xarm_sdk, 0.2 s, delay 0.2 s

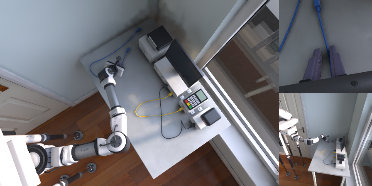R 771 326 20, 47 38 -80, 63 -78 0, 16. Base. Camera 685 -113 1182, 9 19 -98, 89 -46 0
arm.set_servo_cartesian([771.3, 325.6, 20.2, 179.8, -37.3, 38.9])
arm.set_gripper_position(127)
base.move(0.0, 0.0, 0.0)

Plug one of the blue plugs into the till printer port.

arm.set_servo_cartesian([785.0, 336.4, 43.7, 179.8, -37.3, 38.9])
arm.set_gripper_position(328)
